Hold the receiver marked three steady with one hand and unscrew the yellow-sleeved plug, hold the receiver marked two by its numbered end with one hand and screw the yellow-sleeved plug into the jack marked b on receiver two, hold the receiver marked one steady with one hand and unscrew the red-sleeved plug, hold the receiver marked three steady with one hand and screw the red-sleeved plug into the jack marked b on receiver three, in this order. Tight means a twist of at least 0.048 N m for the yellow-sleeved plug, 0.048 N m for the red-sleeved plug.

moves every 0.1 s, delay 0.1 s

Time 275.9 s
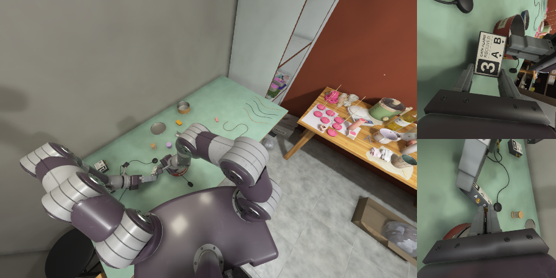C556 R429692330428568513449436557007e491589308 L423700315569566530571431489054e387592293

hold
hold
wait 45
R501499499491509502500
R501499499476523504500
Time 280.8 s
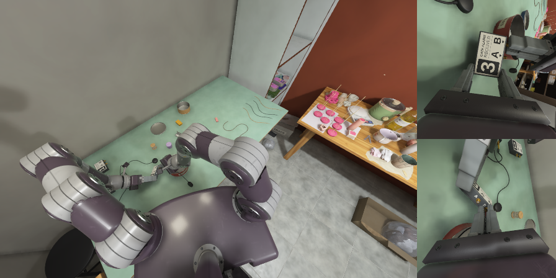C556 R429692330428568512453439563007e491588309 L422700315569566530572431489054e387592293

R501499499465533506500
R501499500462536507500
R501499500462536507500
R501499500463536506500
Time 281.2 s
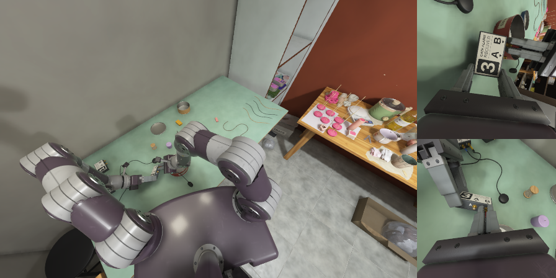C556 R429692330428568512495477597007e490588310 L423700315569566530572431489054e387592293

R501498499462536506500
R501498499462536507500
R501499500462537507500
R501499500463536506500
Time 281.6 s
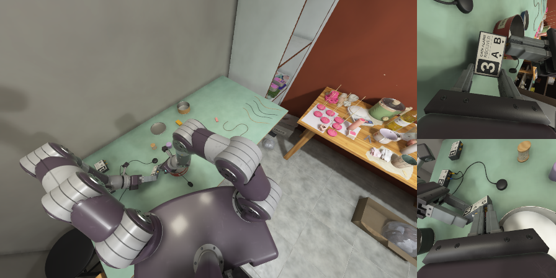C556 R429692330428568512546535581008e488587311 L423700315569566530571431489054e387592293

R501499500471528505500
R501499499486513503500
R501499499497503501500
hold
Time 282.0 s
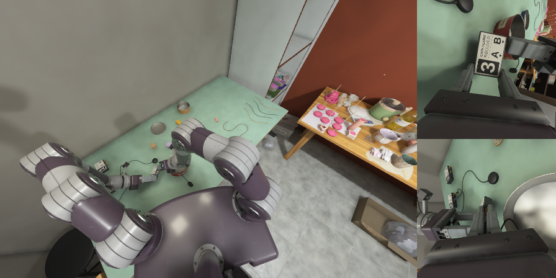C556 R429692330428568512565560546008e487587312 L423700315569566530572431489054e387592293

hold
R501499499501500500505
hold
hold
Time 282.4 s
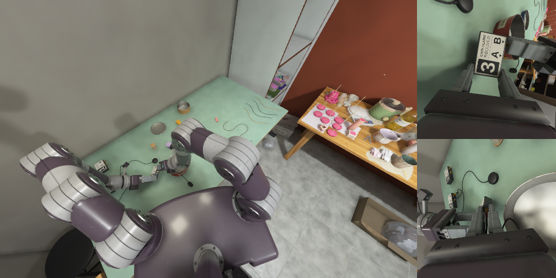C556 R429692330428568513565560547013e487587312 L423700315569566530571431489054e387592293

hold
R502499499507493499500
R502499499519481497500
R501499500528473495500
R501499500531471495500
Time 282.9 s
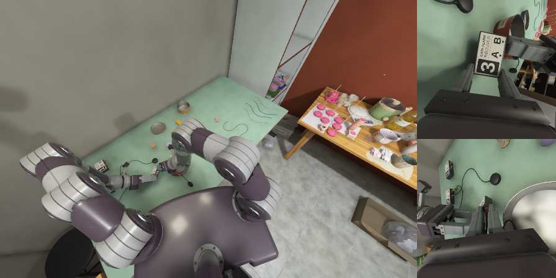C556 R429692330428568512559551563013e487587312 L423700315569566530571431489054e387592293

R501499499531471495500
R501499499531471495500
R501495499523478496504
R501488499511489498500
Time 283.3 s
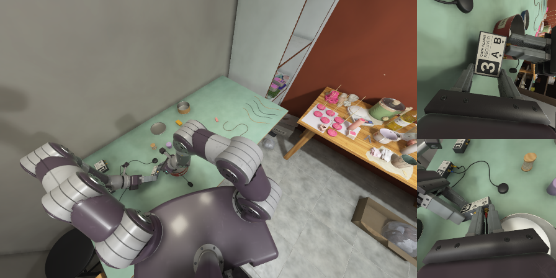C556 R429692330428568512524508597013e489587311 L423700315569566530571431489054e387592293

R504478499
R509469497
R516462496 L500495500501506502500
R524458495 L497490500502516506500
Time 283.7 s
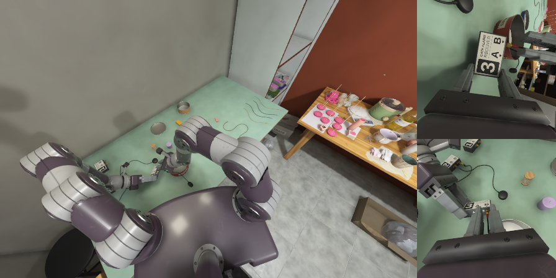C556 R430683330428568512515498599017e492579309 L423700315569566530571431489054e387592293

R524464495 L494487502503526509500
R518475496 L492486504505533511500
R510486498 L492489505506536511500
L491492507508537511500
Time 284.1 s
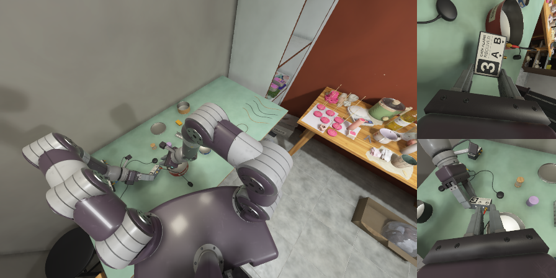C556 R439668328428568512515498599017e501565305 L419695316567573509570441459054e392585299

L492495508509538510500
L494498508510537508500
L496501509512537506500
L498503510513537504500
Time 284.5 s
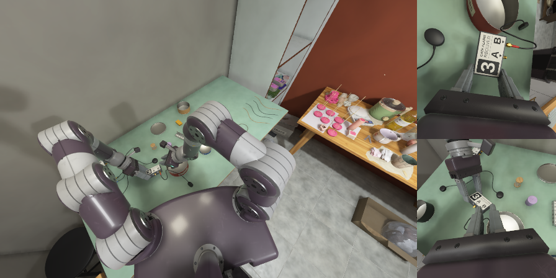C556 R440667328428568512515498599017e502564305 L416694319554583485541458419054e401581306

L499506511513537503500
L500508511513536502500
L503511511512536499500
L504514511512536497500
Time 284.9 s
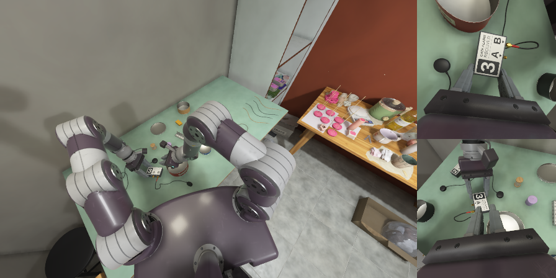C556 R440667328428568512515498599017e502564305 L415697324539589475490477403054e408583311

L504515508511531496500
L504513505508522497500
L504511504505516498500
L504510503504513497500
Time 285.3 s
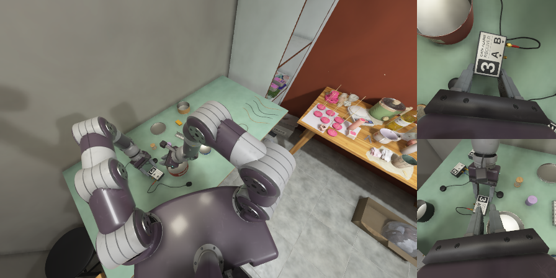C556 R440667328428568512515498599017e502564304 L416703328531591473446494416054e412588315

L503509502503511497500
L502506501502508499500
L502503500502505500500
hold
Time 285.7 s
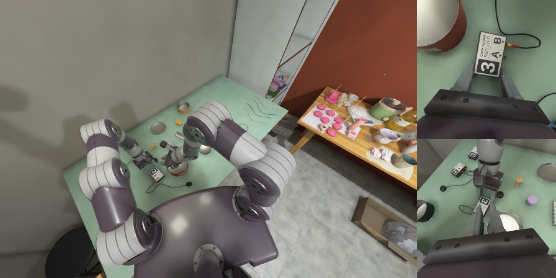C556 R440667328428568512515498599017e502564304 L417708329530591472432499426054e413592317

L502500499500500500518
hold
hold
hold
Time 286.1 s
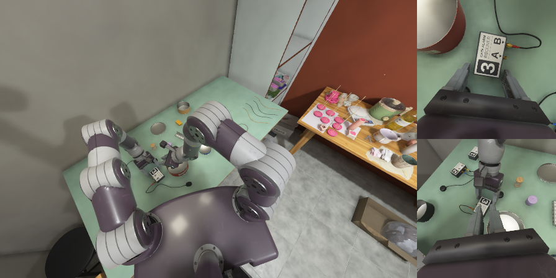C556 R440667328428568512515498599017e502564305 L417708329530591472431500427072e413593317

L500494500
L498487501
L497480502
L497474501
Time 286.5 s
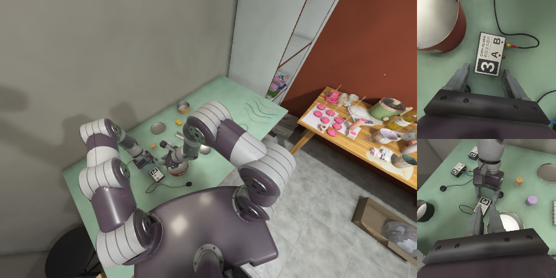C556 R440667328428568512515498599017e502564304 L416706329529591472431500427072e413591317

L500469494
L506467484
L510467477
L511468474
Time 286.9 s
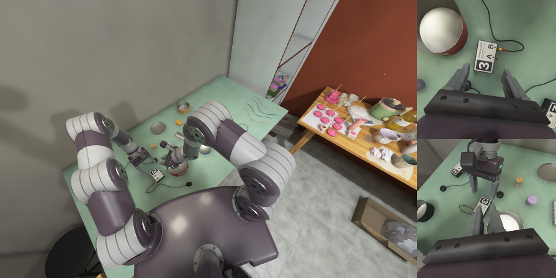C556 R440667328428568512515498599017e502564304 L416693327529592473431500427072e414579312

L510472477
L508481484
L505489491
hold
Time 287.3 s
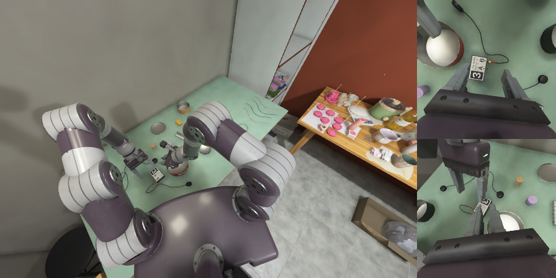C556 R440667328428568512515498599017e502564305 L420682318529592473431500427072e417566306

hold
hold
hold
hold
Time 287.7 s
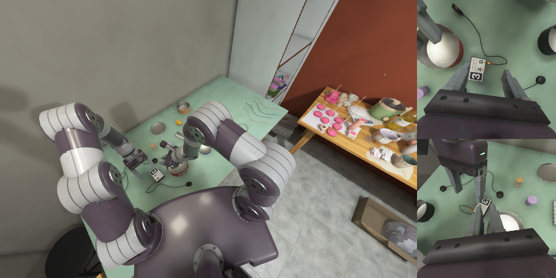C556 R440667328428568512515498599017e502564305 L420681317529591472431500427072e417565305

hold
hold
hold
hold
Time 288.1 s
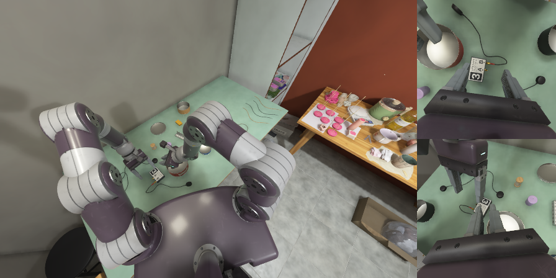C556 R440667328428568512515498599017e502564305 L420681317529591472431500427072e417565306

hold
hold
hold
hold
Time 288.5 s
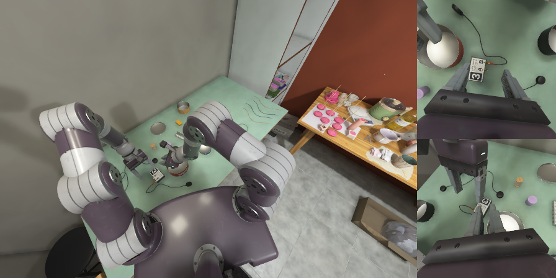C556 R440667328428568512515498599017e502564305 L420681317529591472431500427072e417565306

done
